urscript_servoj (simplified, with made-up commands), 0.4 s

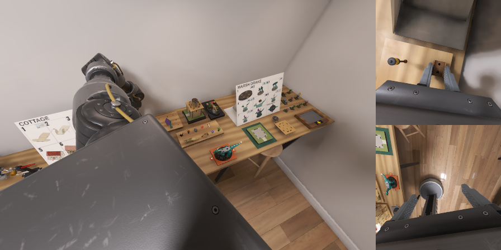R joints 131 33 -122 104 -75 30 156, 513 -279 449, 0 0 -100, 0 -100 0, 110. L joints 58 81 -123 72 -48 3 69, 127 744 36, -38 13 -91, 32 95 1, 27. Torso joints 922. Base. Head 50 53. Camera 98 58 760, 39 47 -80, 77 -64 0
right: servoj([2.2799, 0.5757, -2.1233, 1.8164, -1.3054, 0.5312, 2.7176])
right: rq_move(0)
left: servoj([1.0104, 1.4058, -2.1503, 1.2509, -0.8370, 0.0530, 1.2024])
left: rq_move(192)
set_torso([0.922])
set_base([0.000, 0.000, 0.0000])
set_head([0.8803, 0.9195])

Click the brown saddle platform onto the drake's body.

right: servoj([2.2806, 0.5776, -2.1232, 1.8186, -1.3053, 0.5306, 2.7181])
left: servoj([1.0789, 1.4709, -2.1160, 1.3194, -0.9290, 0.0056, 1.1701])
left: rq_move(254)
set_base([0.000, 0.000, 0.0004])
